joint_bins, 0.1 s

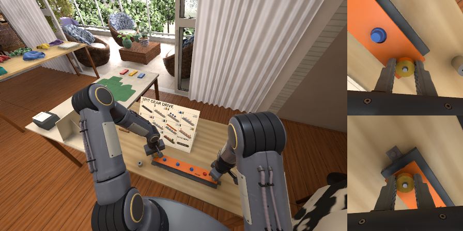R joints -42 59 -35 116 32 20 111, 384 -95 845, 0 0 -100, -86 51 0, 25. L joints 25 42 12 118 -63 31 -93, 385 270 845, 0 0 -100, -70 71 0, 27. Torso joints 580. Base. Camera 49 30 1597, 66 24 -71, 35 -94 0

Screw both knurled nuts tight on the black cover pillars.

122 132 120 128 146 133 157 0 134 129 135 128 123 132 89 0 128 128 128 128
